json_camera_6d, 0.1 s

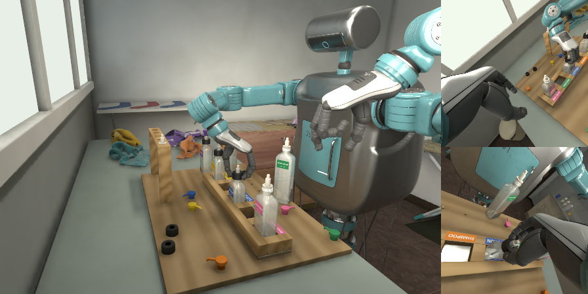R 52 80 836, -2 96 28, 98 8 -19, 29, tips 15 24 124, 24 68 125, 6 66 126. L 210 -5 514, -2 88 47, 100 1 3, 25, tips 15 -19 124, 15 -74 125, 7 -44 74. Base. Camera 447, 2 -96 -28
{"right": {"position": [0.052, 0.080, 0.836], "rotation": [0.201, -0.271, 0.941, 0.979, 0.077, -0.187], "gripper": 0.029, "thumb": [0.015, 0.024, 0.124], "index": [0.024, 0.068, 0.125], "middle": [0.006, 0.066, 0.126]}, "left": {"position": [0.210, -0.005, 0.514], "rotation": [-0.024, -0.473, 0.881, 0.999, 0.010, 0.032], "gripper": 0.025, "thumb": [0.015, -0.019, 0.124], "index": [0.015, -0.074, 0.125], "middle": [0.007, -0.044, 0.074]}, "base": [0.000, 0.000, 0.000]}

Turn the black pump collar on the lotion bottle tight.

{"right": {"position": [0.051, 0.081, 0.837], "rotation": [0.561, -0.223, 0.797, 0.828, 0.175, -0.533], "gripper": 0.012, "thumb": [0.016, 0.035, 0.122], "index": [0.023, 0.063, 0.124], "middle": [0.006, 0.062, 0.124]}, "left": {"position": [0.210, -0.006, 0.515], "rotation": [-0.024, -0.473, 0.881, 0.999, 0.010, 0.032], "gripper": 0.025, "thumb": [0.015, -0.018, 0.124], "index": [0.015, -0.074, 0.125], "middle": [0.007, -0.044, 0.074]}, "base": [0.000, 0.000, 0.000]}
